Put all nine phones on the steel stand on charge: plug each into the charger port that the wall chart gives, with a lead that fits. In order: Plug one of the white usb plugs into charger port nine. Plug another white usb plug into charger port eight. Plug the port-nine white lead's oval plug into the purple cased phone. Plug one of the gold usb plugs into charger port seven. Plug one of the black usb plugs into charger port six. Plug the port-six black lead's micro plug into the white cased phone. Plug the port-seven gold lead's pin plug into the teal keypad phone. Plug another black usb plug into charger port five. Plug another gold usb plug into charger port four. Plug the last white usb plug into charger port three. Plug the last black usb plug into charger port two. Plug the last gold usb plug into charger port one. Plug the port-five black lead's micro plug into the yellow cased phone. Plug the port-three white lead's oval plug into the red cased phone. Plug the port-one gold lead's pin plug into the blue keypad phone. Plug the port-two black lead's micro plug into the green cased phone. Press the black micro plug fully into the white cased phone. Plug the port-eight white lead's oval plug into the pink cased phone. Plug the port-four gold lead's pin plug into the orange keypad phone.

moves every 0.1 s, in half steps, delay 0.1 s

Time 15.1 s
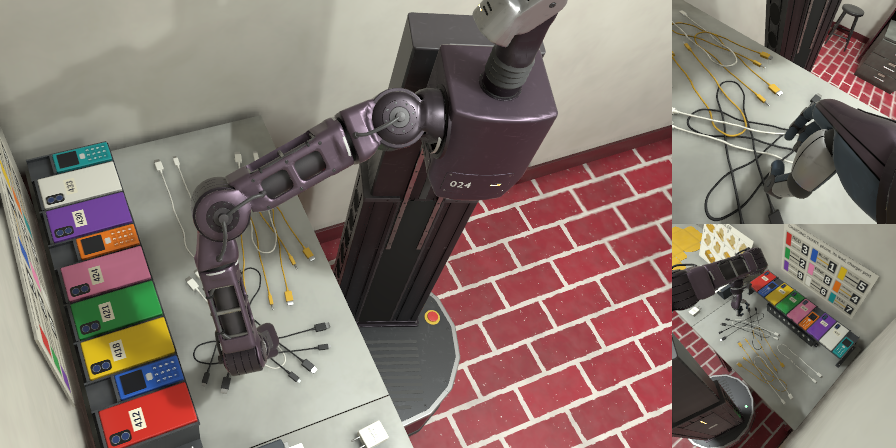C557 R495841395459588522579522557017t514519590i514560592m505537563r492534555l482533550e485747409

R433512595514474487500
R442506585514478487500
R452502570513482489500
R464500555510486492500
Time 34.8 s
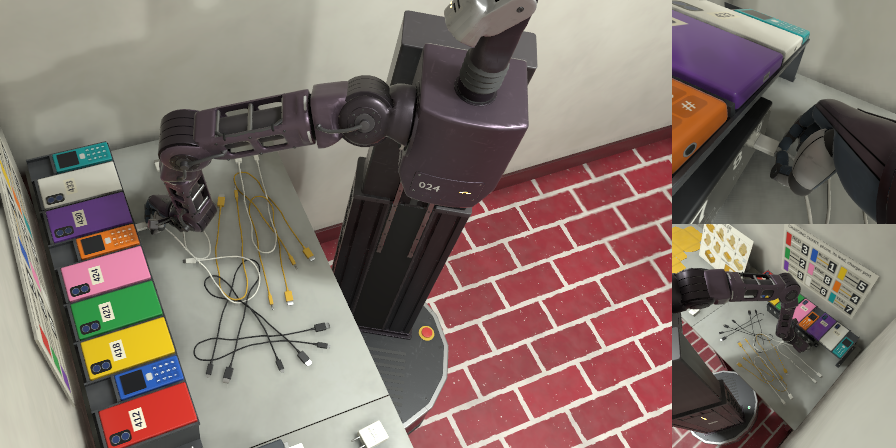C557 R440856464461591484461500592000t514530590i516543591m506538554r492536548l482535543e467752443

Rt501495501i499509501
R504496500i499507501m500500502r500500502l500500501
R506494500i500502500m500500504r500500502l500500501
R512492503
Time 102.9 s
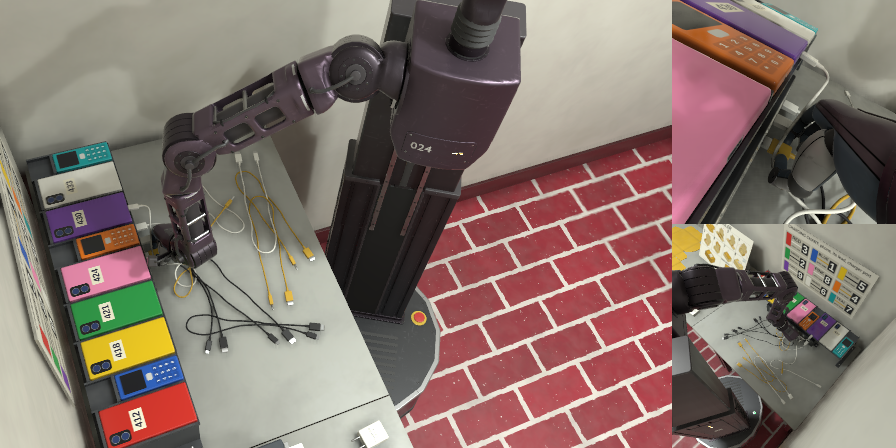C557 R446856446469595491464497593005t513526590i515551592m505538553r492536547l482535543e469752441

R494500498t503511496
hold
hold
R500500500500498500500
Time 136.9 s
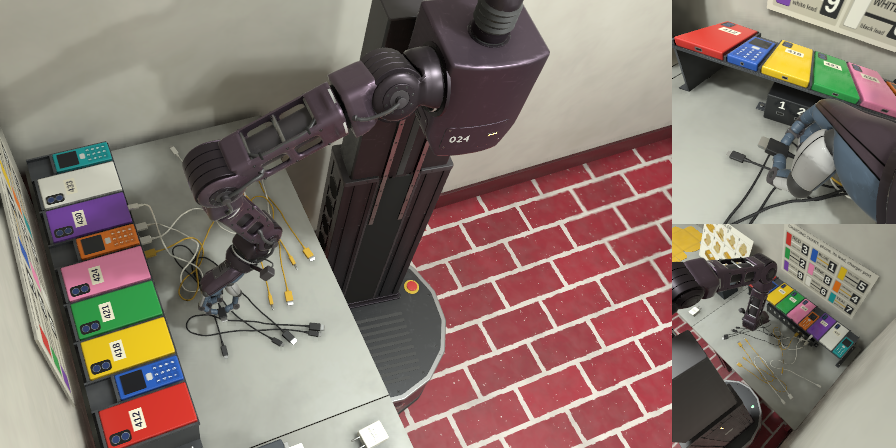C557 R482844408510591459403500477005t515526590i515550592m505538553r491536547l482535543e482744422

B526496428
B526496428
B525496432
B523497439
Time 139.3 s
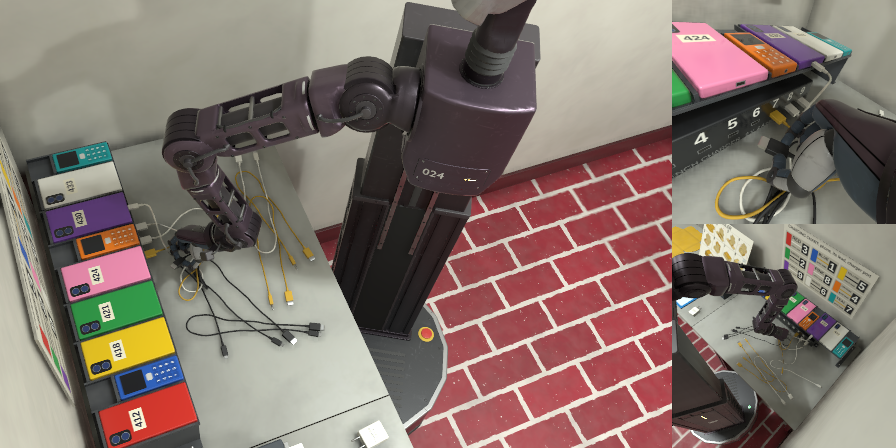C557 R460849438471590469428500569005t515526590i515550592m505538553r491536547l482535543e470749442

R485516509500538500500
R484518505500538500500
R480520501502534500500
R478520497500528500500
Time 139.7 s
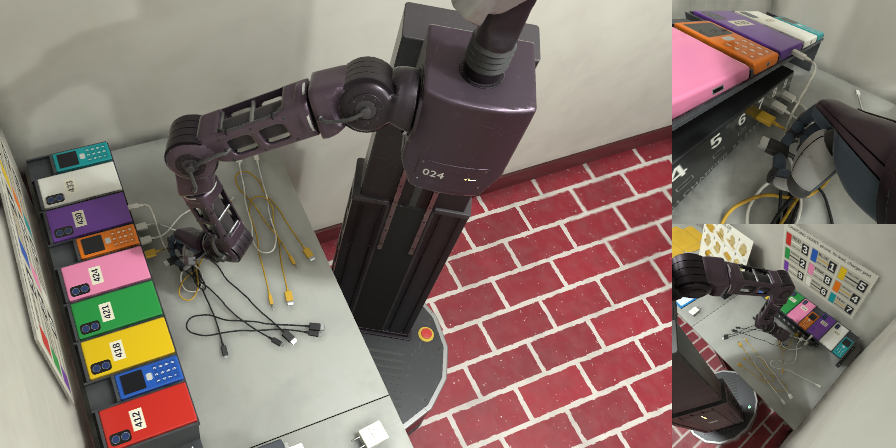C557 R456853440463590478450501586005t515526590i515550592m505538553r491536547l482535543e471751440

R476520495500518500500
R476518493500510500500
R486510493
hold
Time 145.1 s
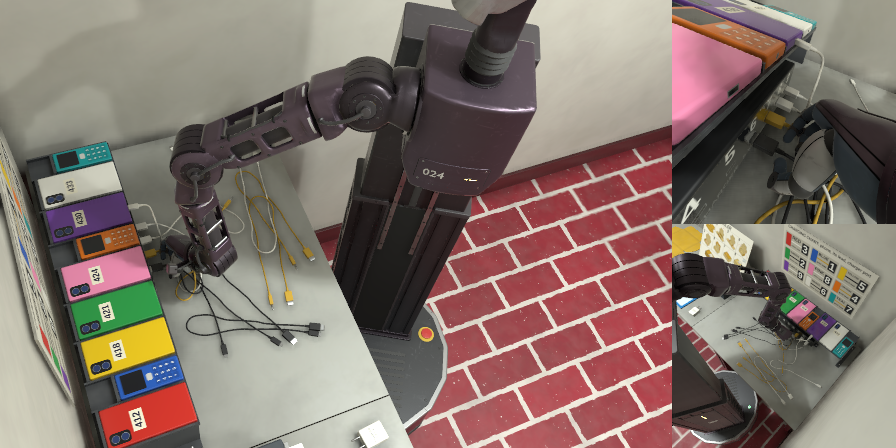C557 R451857439461591483460500592011t513523590i514556592m505537557r491535550l481535545e474754438

Rm500500504r500500502
Rt501500500r500500502l500500501
Rm500500502l500500501
R502498502m500500501l500500501
Rm500500501r500500501l500500501
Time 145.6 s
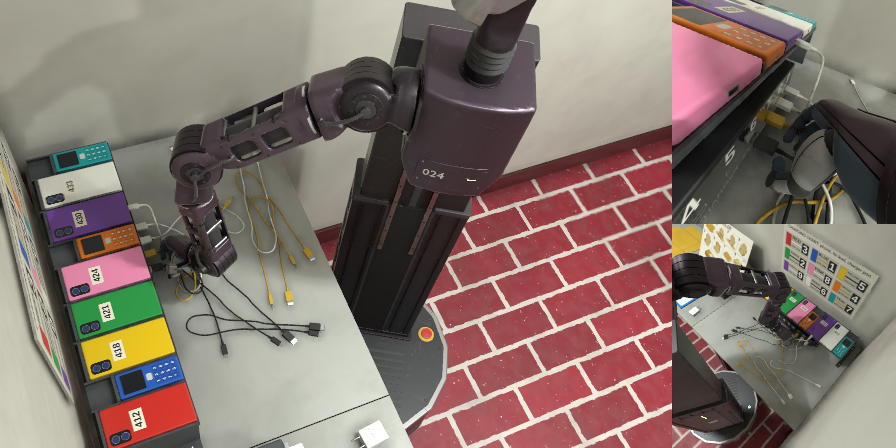C557 R451857440461591483461500592011t514523590i515556591m505536561r491535554l481534548e473754438

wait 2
Rt500505500i500496500r500499501l501499502
hold
Ri500496500
Ri500496500
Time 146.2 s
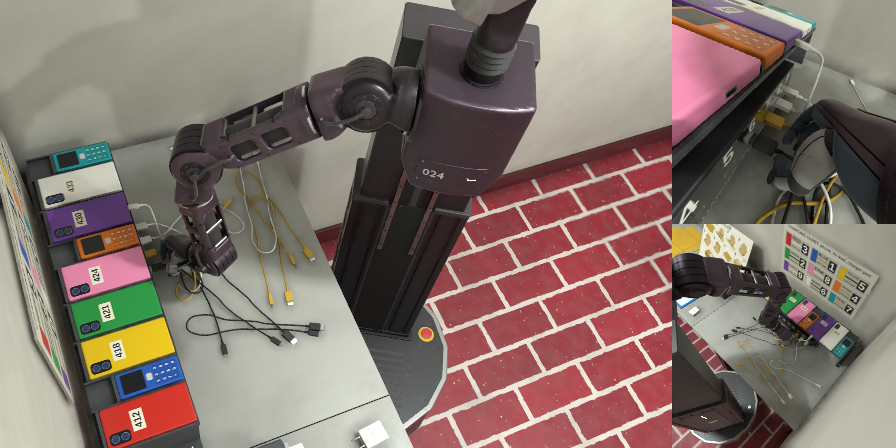C557 R451857440461591483461500592005t514527590i515553591m505536562r492534555l482533550e473754438

Ri500496500
Rt500496500i500496500
Ri500495500
hold
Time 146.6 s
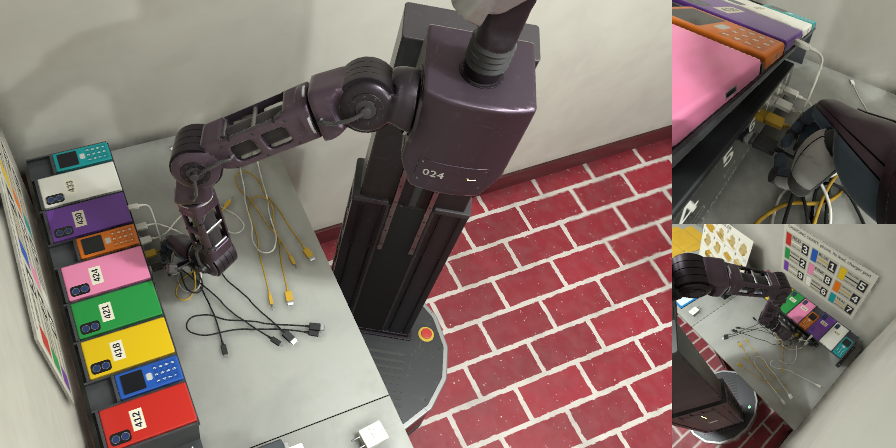C557 R451857440461591483461500592004t514526590i515549591m505536562r492534555l482533550e473754438

Ri500495500
Ri500495500
Ri500495499
Ri501495499
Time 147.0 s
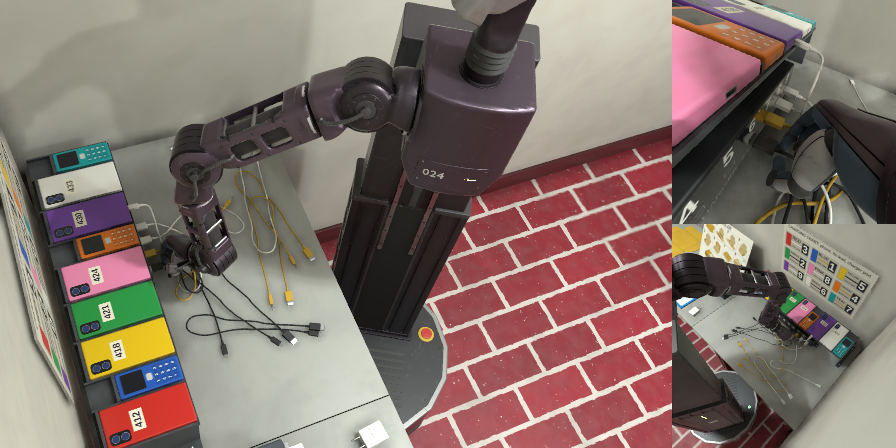C557 R451857440461591483461500592003t514524590i516543592m505536562r492534555l482533550e473754438

Rt500501500i500499499
Rt501505499i501497498m500500499r500500499l500500499
Rt501509497i501495496m500500497r500500497l500500498
Rt501509496i501493495l501500498
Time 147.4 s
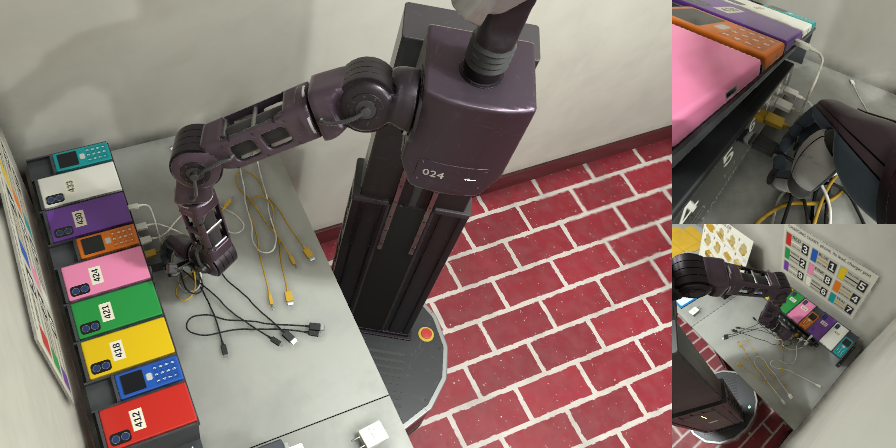C557 R451857440461591483461500592000t514526590i517541591m505536562r492534555l482533550e473754438

R500498498t501509497i501492495m500500497l501500498
R496498494m500500497r500500498l501500498
R492496492r500500498
R489494489t501509497i501492495m500500497r500500498l500500498
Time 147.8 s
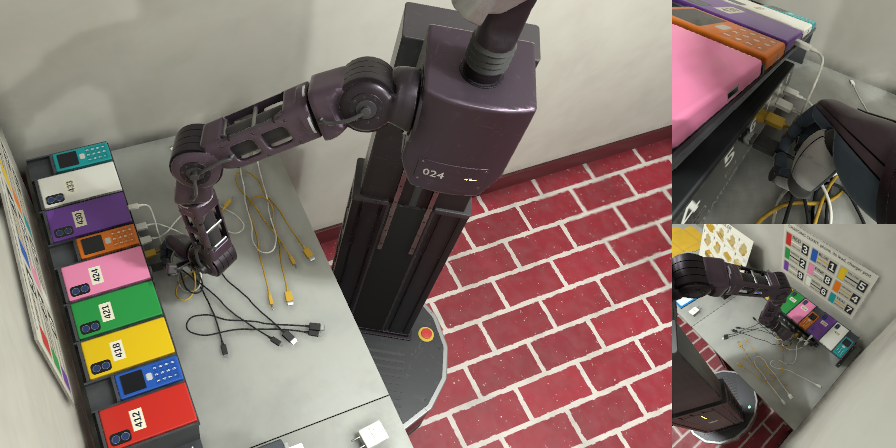C557 R451857440461591483461500592000t514528590i517540590m505537558r492534552l483533547e473754438

R485496489r500500498l500500498
R483498487
R483498487m500500498r500501498l500500498
R481496485
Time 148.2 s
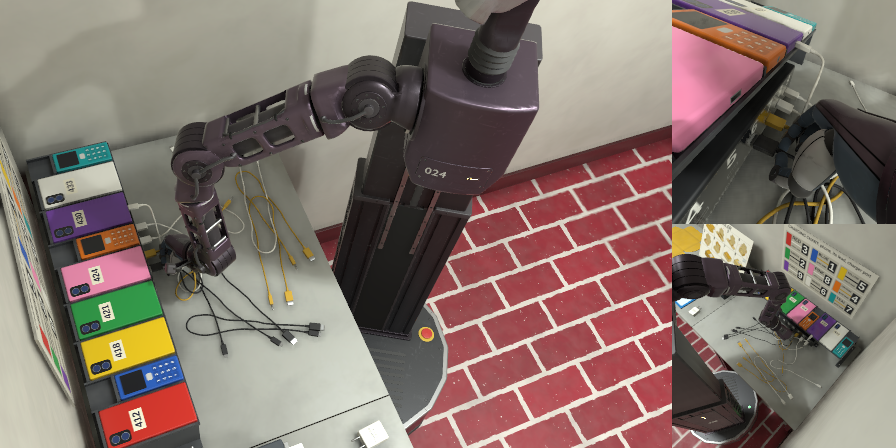C557 R451856439462591484461500592000t514528590i517541590m505537555r492533550l482533545e473754438

R479496485
Rm500501499r500501499l500501499
hold
hold
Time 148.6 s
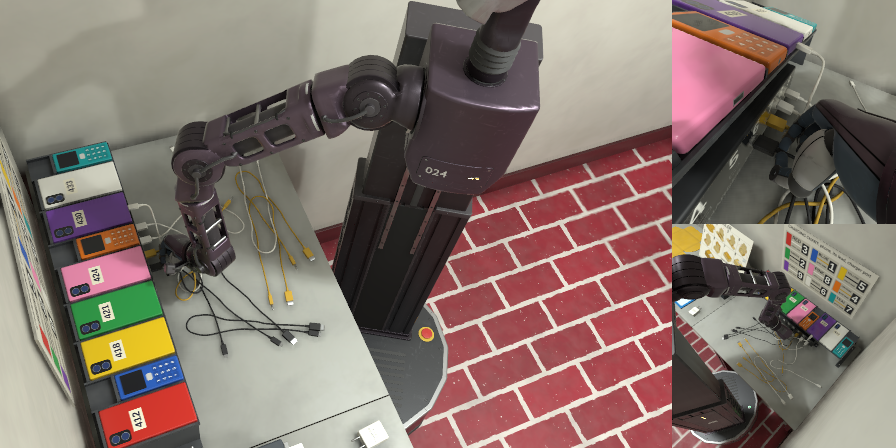C557 R451856439462591483461500592000t514528590i517541591m505537554r492535548l482534543e473754438

R481498487
Rr500501499l500501499
hold
R487498489l500501500
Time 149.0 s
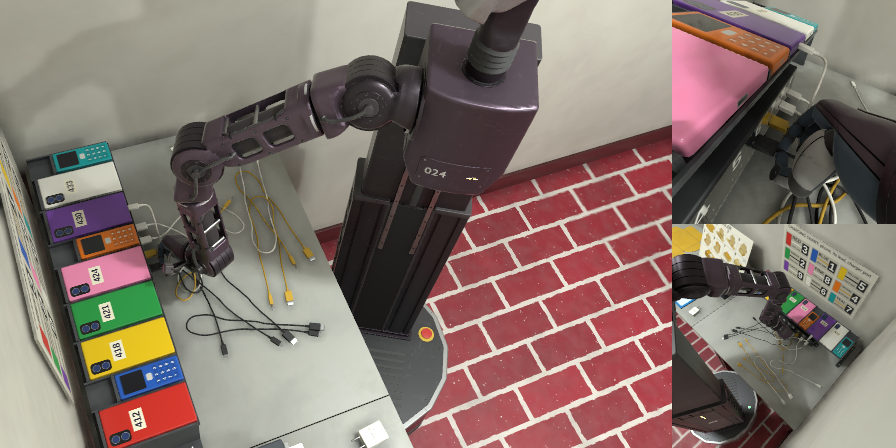C557 R450856439462591483461500592000t514529590i517541591m505537553r492536547l482535543e473753438

R492498494t502505498i501496497m500500502r500500501l500500501
R500500498t501501500i499505500m500500505r500499503l500499503
R502498498t501498501i498511501m500501506r500498507l501498506
R500498498t500497501i497512501m500499507l500499504
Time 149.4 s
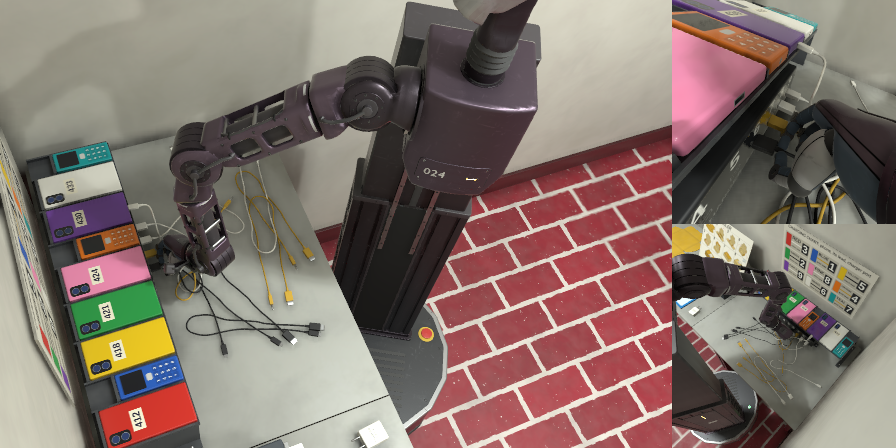C557 R450856439461591483461500592000t515529590i517544591m505537556r492535549l481534544e473754438

Ri497510501m500500504
R502498500t500497500m500499503l500500501
R504492500i500501500r500500502l501499502
R506486500i500498500
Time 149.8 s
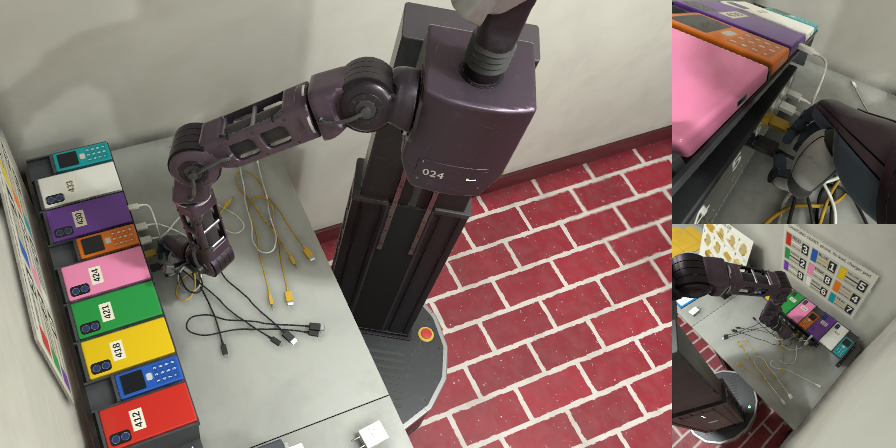C557 R450856439461591483461500592007t514526590i514555592m505537562r492534554l482533548e473753438

R510476503t500501500l500500501
R516466505t500501500l500500501
R531458512
R545456519
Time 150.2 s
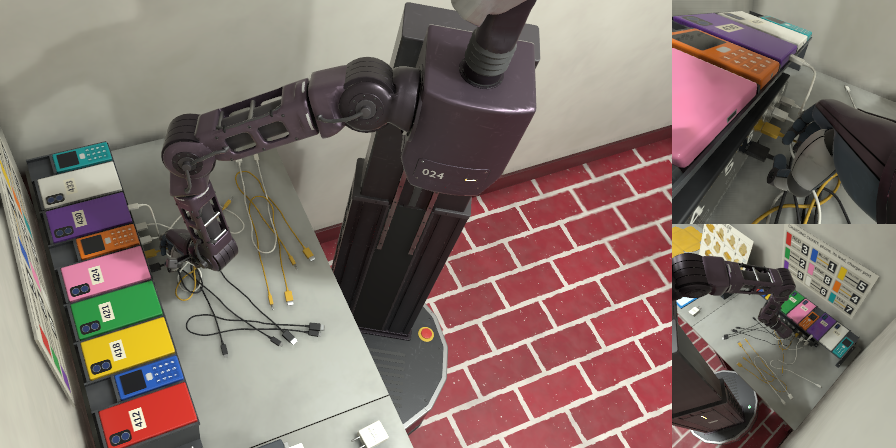C557 R452850440461591483461500592006t514526590i515553592m505537562r492534556l482533550e471749439

R547468519
R539484516
R524496509
hold
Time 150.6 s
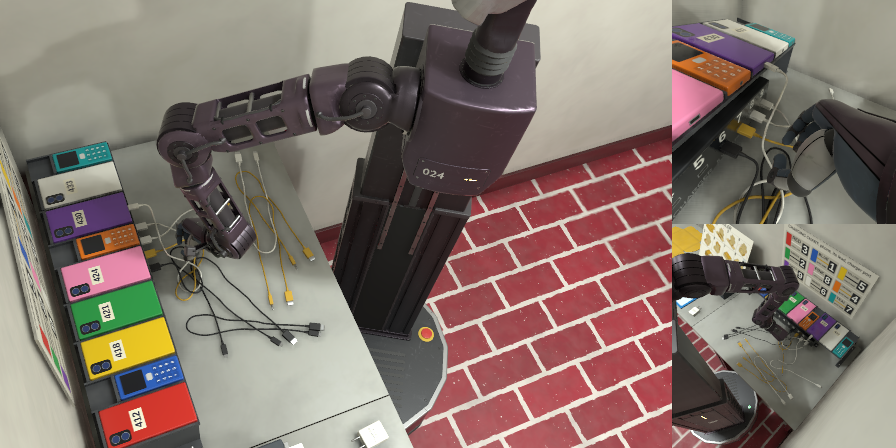C557 R461845444461591483461500592006t514526590i515553592m505537562r492534556l482533550e469745442

hold
hold
B499500504
B495502516
B489503533
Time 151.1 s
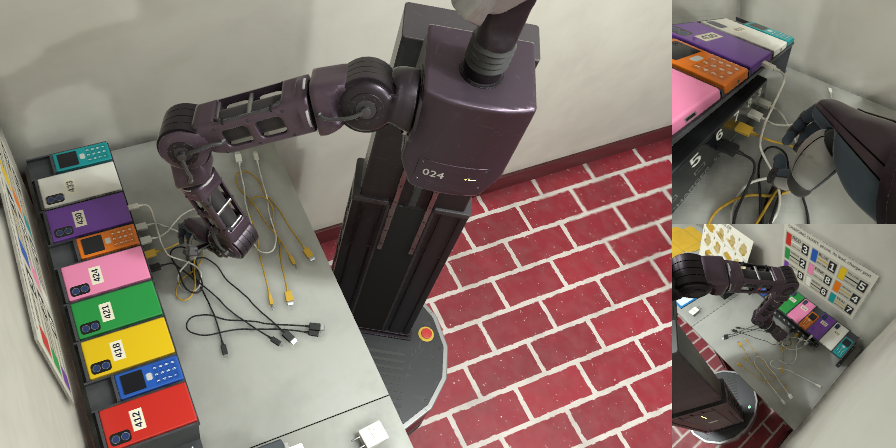C557 R461845443461591483460500592006t514526590i515553592m505537562r492534556l482533550e469746441

B483504548
B480505559
B478506564
B478506565
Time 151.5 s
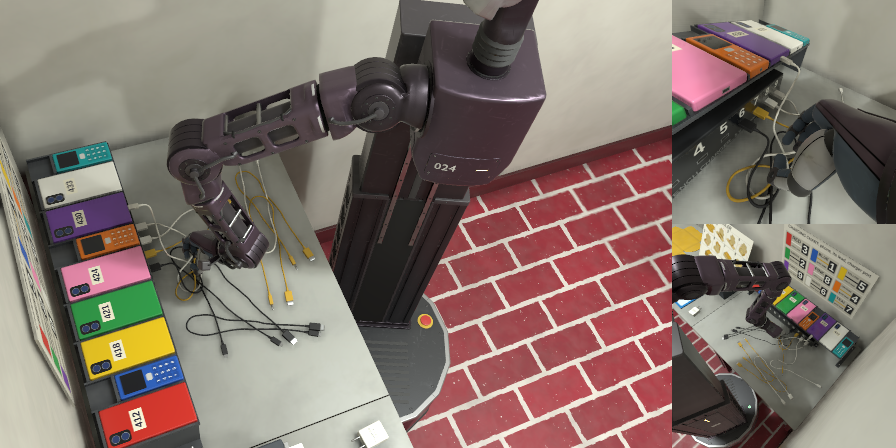C557 R466845434464591478448500586006t514526590i515553592m505537562r492534556l482533550e474746433

B480505559
B485504547
B490503533
B495501516
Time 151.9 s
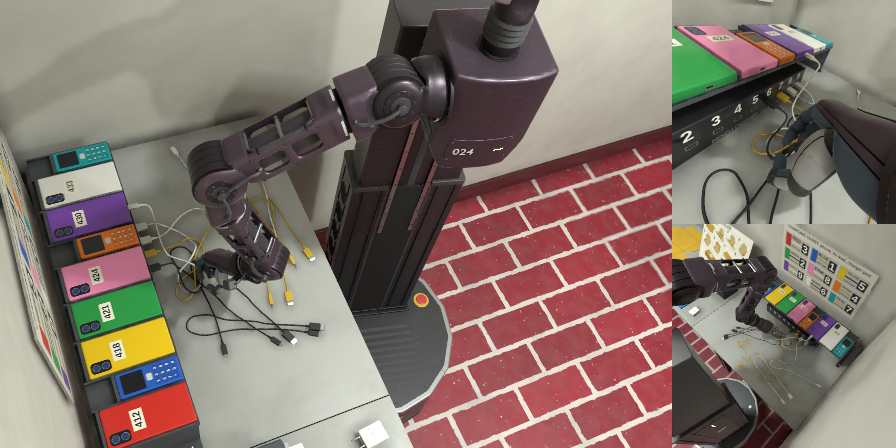C557 R475845422468591472434500575006t514526590i515553592m505537562r492534556l482533550e483746422

hold
R503500499
hold
hold
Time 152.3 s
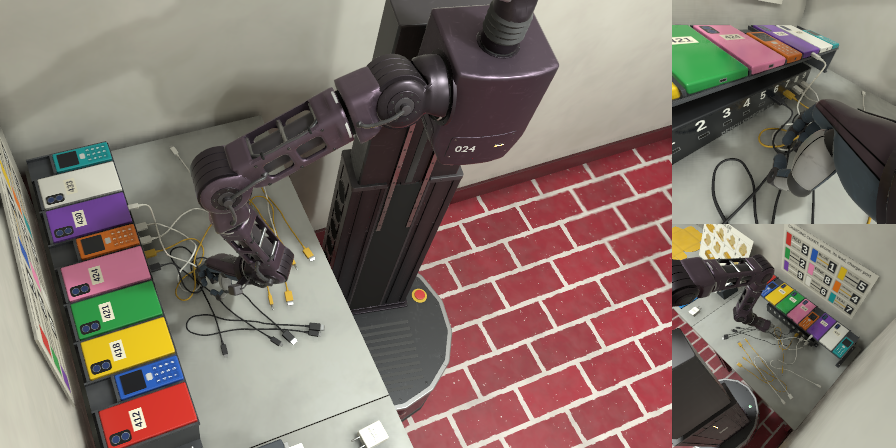C557 R476845420469591471432500573006t514526590i515553592m505537562r492534556l482533550e484746421

R504494495500492500500
R504492491500482500500
R505490487500470500500
R507492483500464500500
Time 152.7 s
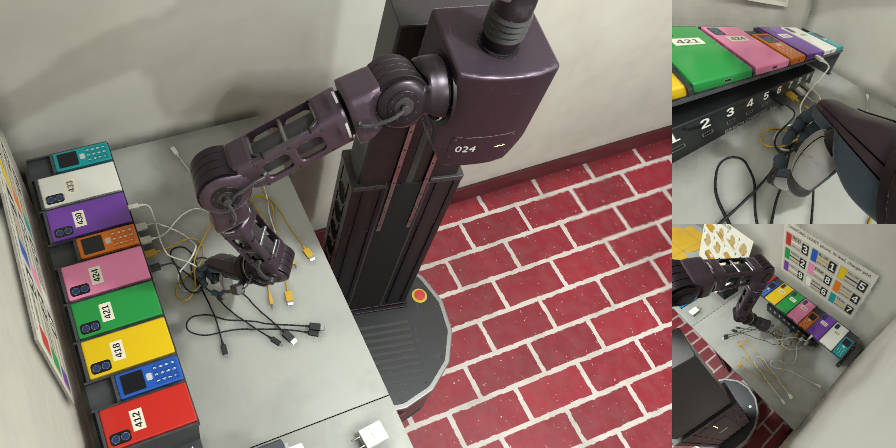C557 R477844419471591470428500569006t514526590i515553592m505537562r492534556l482533550e484745421

R507494483500462500500
R507494483499462502500
R507496483499460502500
R507498483500460500500
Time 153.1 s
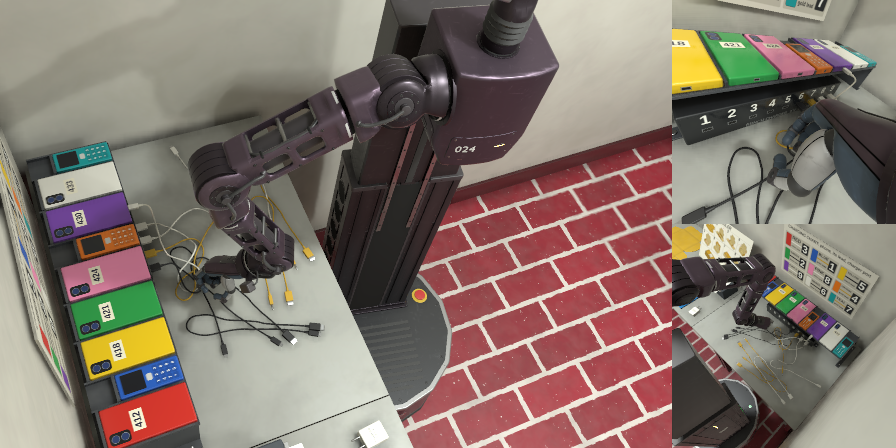C557 R478843416480591463412500548006t514526590i515553592m505537562r492534556l482533550e483744422

R507498483500462500500
R506498485500462500500
R506498485500462500500
R505500483500462500500
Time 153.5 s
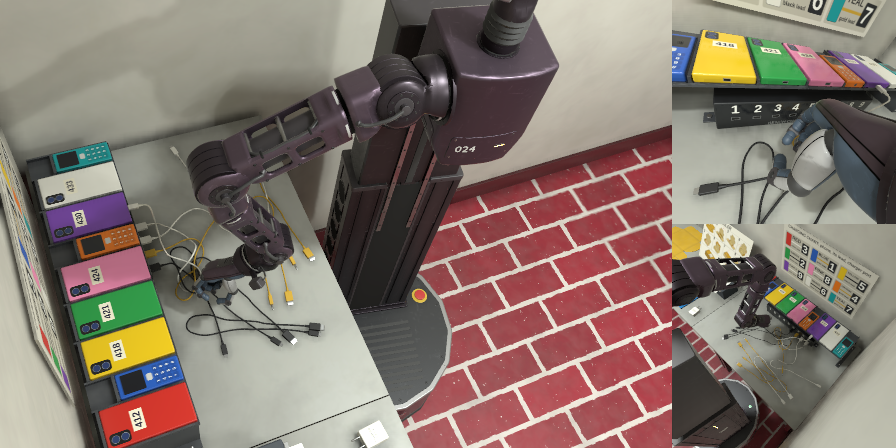C557 R480843412491591459402500522006t514526590i515553592m505537562r492534556l482533550e483744423

R505500483500462500500
R507502483500460500500
R507502483500460500500
R508502482500462500500
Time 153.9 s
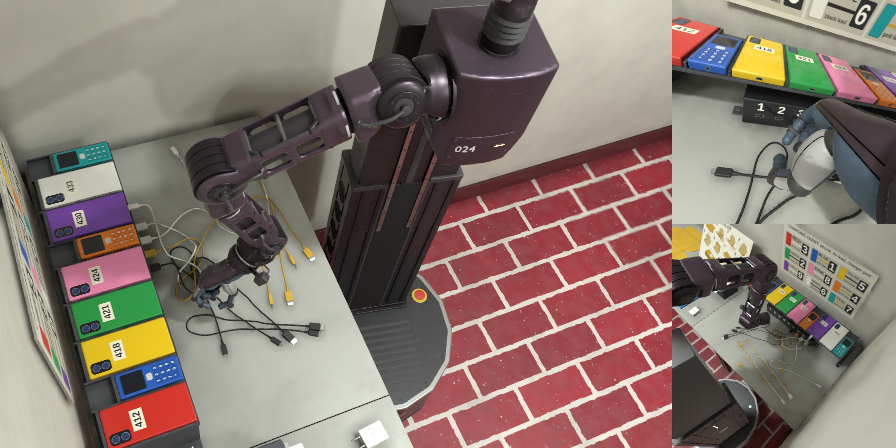C557 R481843409502591458400500494006t514526590i515553592m505537562r492534556l482533550e482743423

R507502483498466499500
R506504485498472499500
R504504486500480500500
R505504489500486500500
